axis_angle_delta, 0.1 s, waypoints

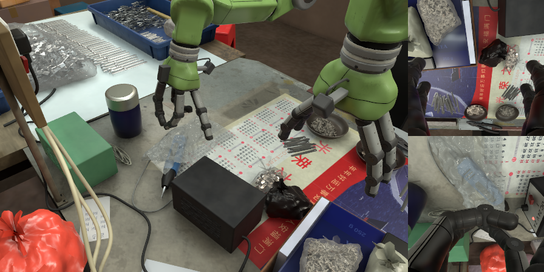R 677 -217 111, 26 0 -97, 0 100 0, 59, tips 18 28 100, 18 104 128, -18 8 147, -18 -8 147. L 623 126 229, 0 0 -100, 0 -100 0, 126, tips 18 74 147, 18 -74 147, -18 -74 147, -18 74 147. Camera 992 261 557, -49 -57 -66, -76 65 1

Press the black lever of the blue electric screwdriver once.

right position: 0.0 0.0 0.0; gripper: 3.7; thumb: 0.0 0.8 1.1; index: 0.0 -2.4 1.7; middle: 0.0 -0.1 0.3; ring: 0.0 0.1 0.3
left position: 0.0 -0.1 0.1; rotation: -0.16 -0.99 -0.02 0.1
